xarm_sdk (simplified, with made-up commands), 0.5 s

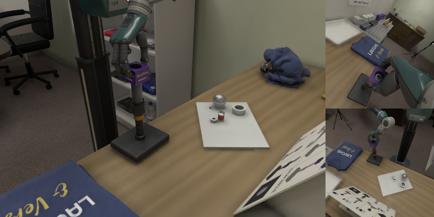R 429 -268 255, 16 -1 -99, -5 -100 0, 45, tips 16 16 124, 23 76 125, 6 76 125, -10 43 56, -22 42 51. Camera 884 -742 519, -53 68 -51, 80 60 -1
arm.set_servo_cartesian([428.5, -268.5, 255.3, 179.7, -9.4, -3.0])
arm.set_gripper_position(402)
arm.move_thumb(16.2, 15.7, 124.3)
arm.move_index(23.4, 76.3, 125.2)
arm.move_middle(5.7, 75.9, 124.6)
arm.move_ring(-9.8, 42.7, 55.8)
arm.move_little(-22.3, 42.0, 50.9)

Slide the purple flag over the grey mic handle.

arm.set_servo_cartesian([427.3, -267.8, 232.4, 179.8, -9.1, -3.0])
arm.set_gripper_position(273)
arm.move_thumb(19.3, 58.2, 109.9)
arm.move_index(21.5, 54.1, 119.9)
arm.move_middle(5.3, 54.5, 117.3)
arm.move_ring(-9.9, 42.9, 55.6)
arm.move_little(-21.3, 41.5, 51.3)
